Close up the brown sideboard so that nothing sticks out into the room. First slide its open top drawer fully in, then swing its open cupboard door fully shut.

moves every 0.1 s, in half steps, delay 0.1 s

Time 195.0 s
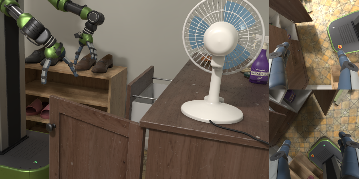C517 R424609647522597490414514450126t500425646i512574647m488574647e342521700 L439608742503587450425535557126t500575645i512426647m488426647e378523794

hold
R501488482497500498500 L512490503501502494500
R503472455491500495500 L533474503505506487500
R505452424486502492500 L557456506509510477500
R506440404484502491500 L576442505514514471500
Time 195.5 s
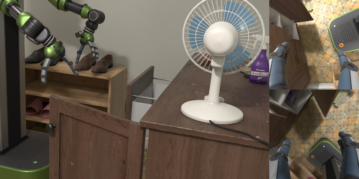C517 R425606642524596487415514450126t500425646i512574647m488574647e343521700 L442606742505587451428537559126t500575645i512426647m488426647e378523794

R506434392485502494500 L586434507517518468500
R503432388489502498500 L591430507520518470500
R503430388492502502500 L593428508522518471500
R501428387492502505500 L593426508521518473500
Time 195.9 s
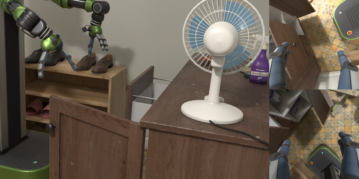C517 R426594622527594479414513450126t500425646i512574647m488574647e351523695 L459594744518590460443542571126t500575645i512426647m488426647e383524792

R500428389494500506500 L594426506522520474500
R500428389494500506500 L593426508523520476500
R500428389495502504500 L591424507525520477500
R500428389495502504500 L591424507524518479500
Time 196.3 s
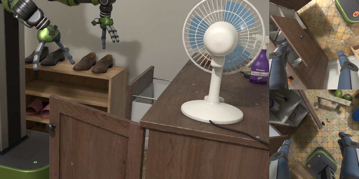C517 R426583605524594477414509450126t500425646i512574647m488574647e357524687 L473583745525591468457540581126t500575645i512426647m488426647e389524789

R500428389495502504500 L591424507526520480500
R500428389 L591422507525520482500
R500428389497500505500 L588424508525518485500
R502426390 L581428508524516486500
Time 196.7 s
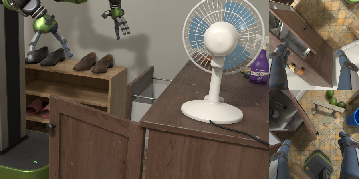C517 R426572586522594474413507450126t500425646i512574647m488574647e363524673 L489570746532592478471532590126t500575645i512426647m488426647e399524783

R503428393498500503500 L570438507520514489500
R503428397496502502500 L557448506517512491500
R502438410 L539464504511508493500
R505448429 L520480505
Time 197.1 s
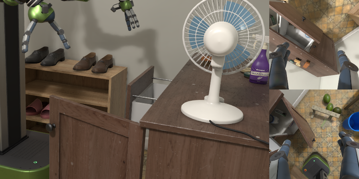C517 R427560567520594473413504451126t500425646i512574647m488574647e369520656 L501560747536592486480523595126t500575645i512426647m488426647e409522778

R504464454
hold
R500490496 L498498503500500500500
hold
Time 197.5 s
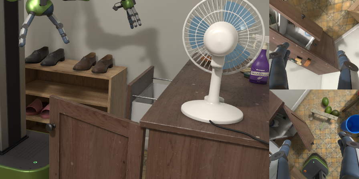C517 R427554559520594472413504451126t500425646i512574647m488574647e372516646 L503558747537592487482521596126t500575645i512426647m488426647e411522777

hold
R499498502
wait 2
R498496503
R497496505 L498498503
hold
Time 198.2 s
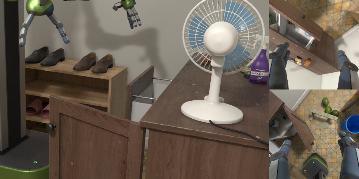C517 R427554559520594472413504451126t500425646i512574647m488574647e372516646 L503558747537592487482521596126t500575645i512426647m488426647e411522777

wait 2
L498500503
R499502502 L498504503
R499510502e502512497 L498512503e500512500
R499520502e502524497 L498522503e503524499
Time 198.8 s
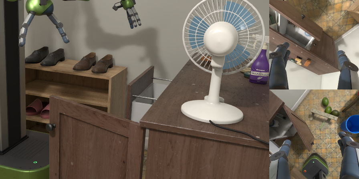C517 R427554559520594472413504451126t500425646i512574647m488574647e372517646 L503558747537592487482521596126t500575645i512426647m488426647e411522777

R498532503e502536497 L499534502e503538499
R498540503e501544498 L499542502e503544499
R499550502e501548498 L499552502e500548500
R499560502e500550500 L499562502e500552500
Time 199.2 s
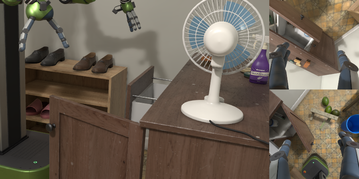C517 R427560559519594472413504451126t500425646i512574647m488574647e372524646 L503565747537592487482521596126t500575645i512426647m488426647e411529777

R499560502e500552500 L498562503e500552500
R498556503e500552500 L498556503e500552500
R498550503e501552498 L498550503e500552500
R498548503e501552498 L499550502e503552499
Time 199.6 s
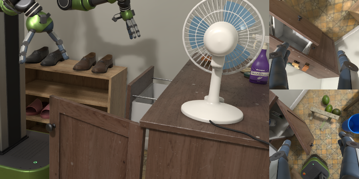C517 R427570559520594472413504451126t500425646i512574647m488574647e372530646 L503574747537592487482521596126t500575645i512426647m488426647e411536777

R499550502e501552498 L499552502e503552499
R499548502e501552498 L499550502e503552499
R499550502e501552498 L499552502e503552499
R499548502e501552498 L499550502e503552499
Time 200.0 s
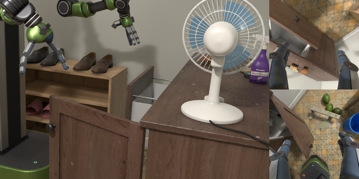C517 R427580559520594472413504451126t500425646i512574647m488574647e372542646 L503584747537592487482521596126t500575645i512426647m488426647e411547777

R498552503e501552498 L498552503e500552500
R498550503e501552498 L498550503e500552500
R498550503e501552498 L498550503e500552500
R499550502e501552498 L499552502e503552499
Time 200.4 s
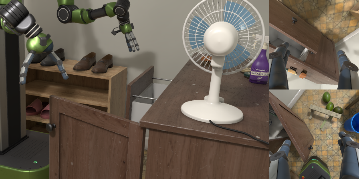C517 R427589559520594472413504451126t500425646i512574647m488574647e372551647 L503593747537592487482521596126t500575645i512426647m488426647e410556777

R499550502e501552498 L499552502e503552499
R499552502e501552498 L499554502e503552499
R499550502e501552498 L499552502e503552499
R499550502e501552498 L499552502e501552498
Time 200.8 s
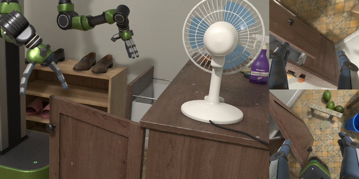C517 R427598559520594472413504451126t500425646i512574647m488574647e372560646 L503602747537592487482521596126t500575645i512426647m488426647e411565777

R499548502e501552498 L499548502e503552499
R499548502e501552498 L499550502e503552499
R499548502e501552498 L499550502e503552499
R498550503e501552498 L499552502e500552500
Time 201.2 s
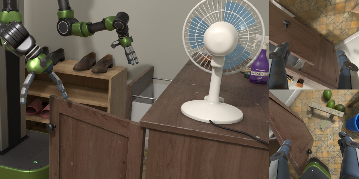C517 R427606559520594472413504451126t500425646i512574647m488574647e372568646 L503611747537592487482521596126t500575645i512426647m488426647e411574777

R498548503e501552498 L499550502e500552500
R498550503e501552498 L499552502e500552500
R499550502e501552498 L498552503e500552500
R499550502e501552498 L499550502e502552501
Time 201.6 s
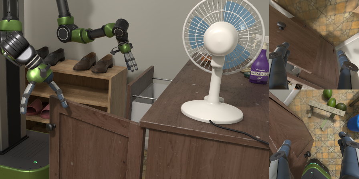C517 R427615559520594472413504451126t500425646i512574647m488574647e372577646 L503619747537592487482521596126t500575645i512426647m488426647e411583777

R499548502e501552498 L499548502e503552499
R499544502e502552497 L499544502e503552499
R499536502e502550497 L499538502e503550499
R499526502e502538497 L499528502e503538499
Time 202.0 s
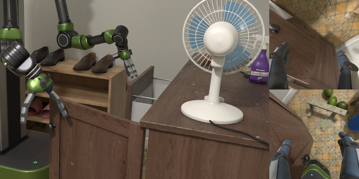C517 R427623559520594472413504451126t500425646i512574647m488574647e372584646 L503627747537592487482521596126t500575645i512426647m488426647e411589777

R501516503e501524498 L499518502e503524499
hold
hold
hold
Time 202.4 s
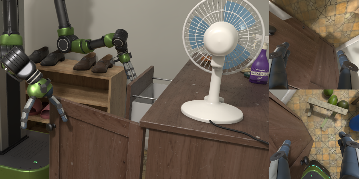C517 R427626559520594472413504451126t500425646i512574647m488574647e372589646 L503631747537592487482521596126t500575645i512426647m488426647e411595777

L521502496499500497500
L544502489498500496500
L563502484498500496500
L567502481499500495500
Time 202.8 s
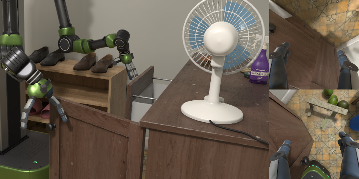C517 R427627559520594472413504451126t500425646i512574647m488574647e372589646 L509631745538591486482522596126t500575645i512426647m488426647e415593775

L568502482499502495500
L572502480497502494500
L590502477496500491500
L608502471496496491500
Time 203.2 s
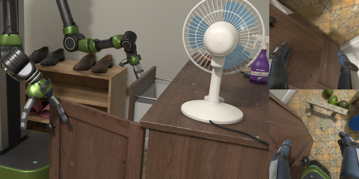C517 R427626559520594472413504451126t500425646i512574647m488574647e372589646 L520632742541590484485524596126t500575645i512426647m488428647e424590772

L620502466497494489500m500497499
L625502465497494489500m500496499
R499498502 L622500465497496489500
L620500466496496491500
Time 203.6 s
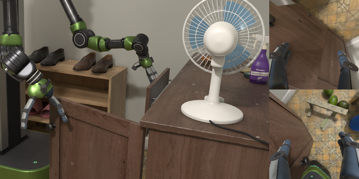C517 R427627559520594472413504451126t500425646i512574647m488574647e372589646 L540633736546587483486526596126t500575645i512426647m488428647e439581765

L606498470496496491500m500496498
L592498473498496492500m500495498
L569498481497496494500
L553496485m500494498
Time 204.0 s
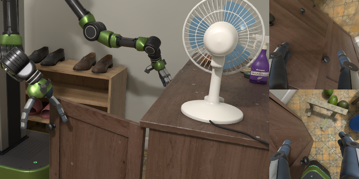C517 R427627559520594472413504451126t500425646i512574647m488574647e372589646 L556633731550585482487528595126t500575645i512426647m488428647e452569760

L541496489498496496500m500494497
L534494490m500493497
L524494495
L514494496
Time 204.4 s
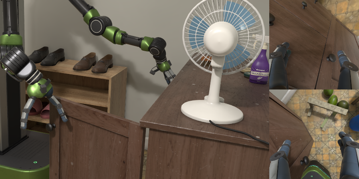C517 R427627559520594472413504451126t500425646i512574647m488574647e372589646 L560633730550584481488528595126t500575645i512426647m488429647e457563758

Lm500491496
hold
Lm500490496
Lm500489496
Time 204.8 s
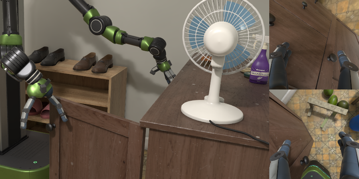C517 R427627559520594472413504451126t500425646i512574647m488574647e372589646 L561633730551584480489529595126t500575645i512426647m488429647e457563758

R506500510 L496496502
R513500529501502498500 L469498510m500488496
R524502546502504497500 L440500518m500488495
R528502558503506495500 L412504527m500495498
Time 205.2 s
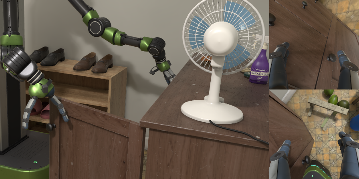C517 R429627562520594473412504452126t500425646i512574647m488574647e372590649 L557633730551584481487529595126t500575645i512426647m488419644e453569760

R535502567504508493500 L405502532m500505502
R543504576505510491500 L403504531m500508503
R557506585505510491500t500498499 L406506530
R569508592506510490500t500498499 L408508530
